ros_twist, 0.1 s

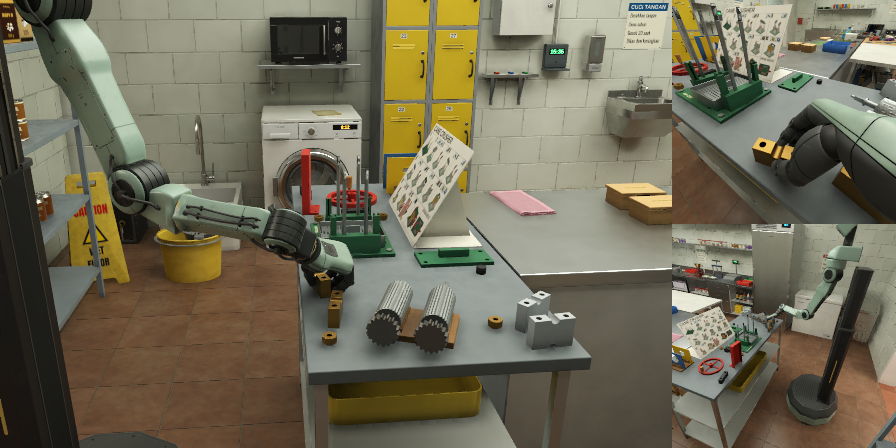R 601 -69 883, -15 52 -84, 96 28 1, 18, tips 20 36 148, 27 73 150, 5 74 149, -16 73 145. Base. Camera 517 -1319 1460, 9 94 -33, 100 -9 0

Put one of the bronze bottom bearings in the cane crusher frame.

twist: {linear: {x: 0.000, y: 0.000, z: 0.000}, angular: {x: 0.00, y: 0.00, z: 0.00}}
gripper: {position: 0.004}
thumb: {thumb_x: 0.000, thumb_y: 0.000, thumb_z: 0.000}
index: {index_x: 0.000, index_y: 0.000, index_z: 0.000}
middle: {middle_x: 0.000, middle_y: 0.000, middle_z: 0.000}
ring: {ring_x: 0.000, ring_y: 0.000, ring_z: 0.000}
cmd_vel: {linear: {x: 0.000, y: 0.000}, angular: {z: 0.00}}
